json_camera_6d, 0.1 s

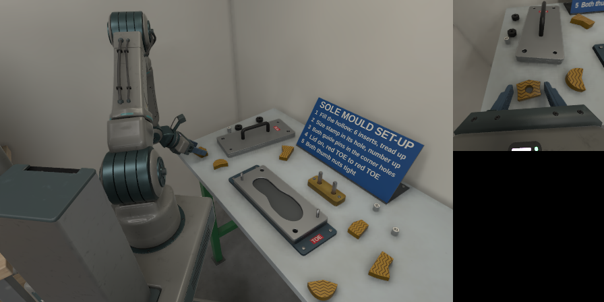R -111 -10 1176, 67 25 70, 55 46 -70, 65. Base. Camera 711, -9 -80 -59
{"arm": {"position": [-0.111, -0.010, 1.176], "rotation": [0.494, -0.854, -0.166, 0.555, 0.456, -0.696], "gripper": 0.065}, "base": [0.000, 0.000, 0.000]}

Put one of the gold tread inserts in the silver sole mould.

{"arm": {"position": [-0.109, -0.005, 1.181], "rotation": [0.491, -0.855, -0.165, 0.560, 0.455, -0.693], "gripper": 0.065}, "base": [0.000, 0.000, 0.000]}
